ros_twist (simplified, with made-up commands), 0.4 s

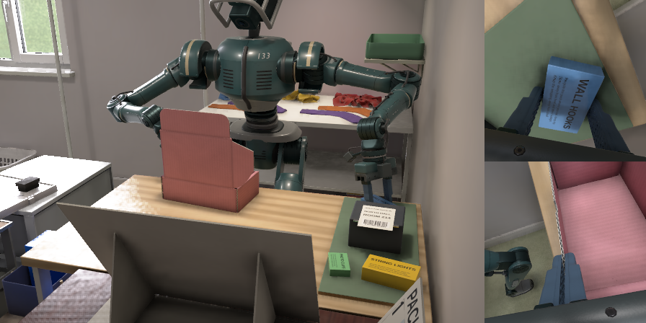R 395 -85 67, 10 74 -67, 99 -13 1, 2. L 455 479 24, 18 19 -97, -71 70 0, 56. Base. Camera 1736 482 594, -90 -28 -34, -29 96 -2

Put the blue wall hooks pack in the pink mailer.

right_twist: {linear: {x: 0.000, y: 0.000, z: 0.000}, angular: {x: 0.00, y: 0.00, z: 0.00}}
right_gripper: {position: 0.000}
left_twist: {linear: {x: 0.000, y: -0.004, z: 0.026}, angular: {x: 0.00, y: 0.00, z: 0.00}}
left_gripper: {position: 0.049}
cmd_vel: {linear: {x: 0.000, y: 0.000}, angular: {z: 0.000}}
